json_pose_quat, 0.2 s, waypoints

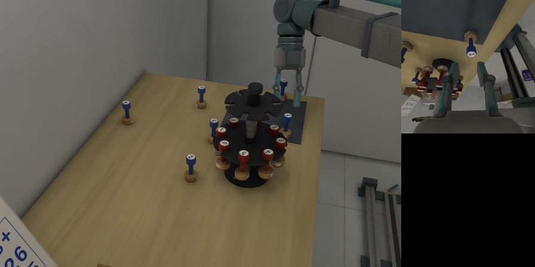R 550 -388 109, -11 42 -90, -97 -26 -1, 36. Base. Camera 526 562 664, 21 -79 -58, -96 -27 1
{"arm": {"position": [0.550, -0.388, 0.109], "rotation": [0.138, -0.774, 0.592, 0.175], "gripper": 0.036}, "base": [0.000, 0.000, 0.000]}

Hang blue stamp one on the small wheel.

{"arm": {"position": [0.545, -0.391, 0.108], "rotation": [0.136, -0.775, 0.591, 0.178]}}
